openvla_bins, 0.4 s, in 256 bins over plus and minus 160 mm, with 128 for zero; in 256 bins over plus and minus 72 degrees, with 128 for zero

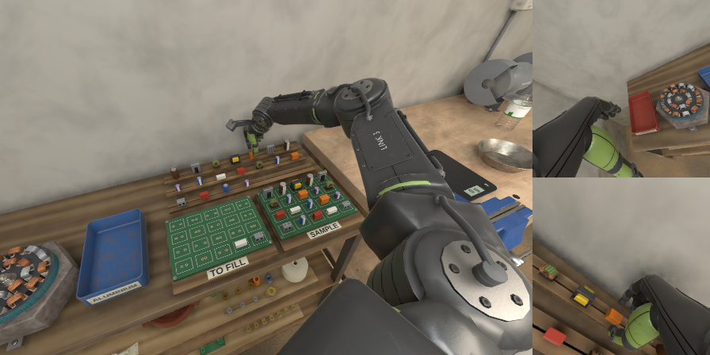R -52 -102 853, 1 72 69, -40 -63 67, 22, tips 15 21 124, 15 73 125, 6 43 74, -10 40 66, -22 40 59. L -569 159 150, 0 73 69, 66 51 -54, 96, tips 15 12 123, 21 -106 124, 4 -106 125, -13 -107 122, -28 -104 102. Base. Head -42 43. Camera 548, 0 -73 -69

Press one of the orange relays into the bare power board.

129 134 135 128 128 129 41 128 131 129 128 124 128 128 128 128 128 128 128 128 128 128 128 128 128 128 128 128 255 128 128 128 128 128 128 128 128 128 128 128 128 128 128 128 128 128 128 128 128
